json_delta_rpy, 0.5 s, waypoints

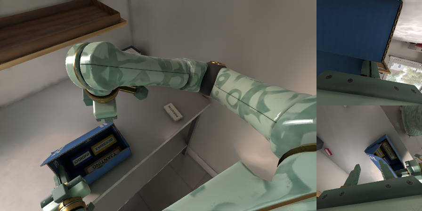R 444 -34 264, 34 5 -94, -91 26 -31, 53. L 415 179 106, 98 17 -9, -18 98 0, 2. Base. Camera 135 -36 622, 55 -29 -78, -47 -88 0

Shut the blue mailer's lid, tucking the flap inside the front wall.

{"right": {"position": {"x": 7.8, "y": 95.3, "z": -10.9}, "rotation": {"roll": -6.2, "pitch": 8.0, "yaw": 22.3}, "grip": 0.49}, "left": {"position": {"x": 0.3, "y": 0.4, "z": -2.0}, "rotation": {"roll": -0.3, "pitch": 0.6, "yaw": -0.1}, "grip": 0.00}, "base": {"forward": 0.0, "left": 0.1, "turn_left": 0.0}}
